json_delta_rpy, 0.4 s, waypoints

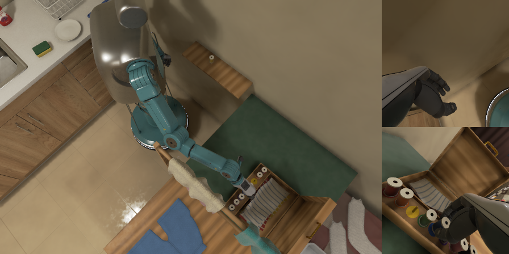R 396 -763 864, 3 -6 -100, 53 -85 7, 20, tips 15 27 124, 21 63 125, 4 62 126. L 163 293 513, -26 -21 -94, -72 -60 34, 30, tips 15 -24 124, 21 -69 125, 4 -69 125. Base. Camera 161 -876 2226, 4 35 -94, 97 -25 -6

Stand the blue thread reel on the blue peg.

{"right": {"position": {"x": 0.6, "y": 0.0, "z": -10.2}, "grip": 0.05, "thumb": {"thumb_x": -0.5, "thumb_y": 7.0, "thumb_z": -1.0}, "index": {"index_x": -0.2, "index_y": -3.2, "index_z": -0.8}, "middle": {"middle_x": 0.3, "middle_y": -3.6, "middle_z": -1.5}}, "left": {"position": {"x": 0.0, "y": 0.1, "z": 0.1}, "thumb": {"thumb_x": 0.1, "thumb_y": 0.2, "thumb_z": 0.0}}, "base": {"forward": -0.1, "left": -0.1, "turn_left": 0.0}}
